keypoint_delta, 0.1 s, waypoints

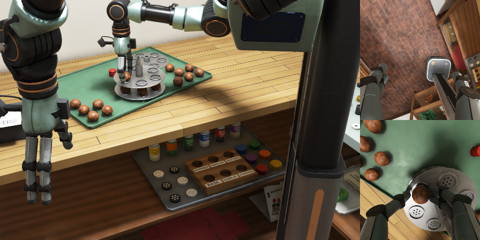R -196 671 1392, 0 100 0, 9 0 100, 37, tips 0 -28 145, 12 26 147, -12 26 147. L -219 467 608, 0 100 0, 9 0 100, 126, tips 0 75 145, 12 -74 147, -12 -74 147. Base. Camera 1620, 0 52 85, 100 1 0

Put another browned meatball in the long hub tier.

R498488500495501495497500506t500498500i500503500m500503500 L500500500 B500500500
